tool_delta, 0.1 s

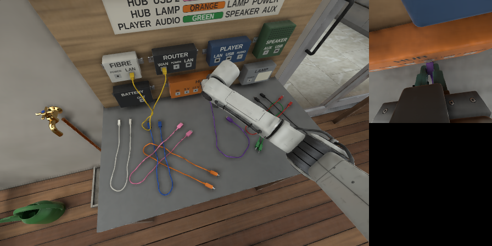R 108 525 530, -13 84 52, 97 0 24, 16. Base. Head -14 57. Camera 602, 0 84 54, 100 0 0

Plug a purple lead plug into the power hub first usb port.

R509501505500501500484 B500500500
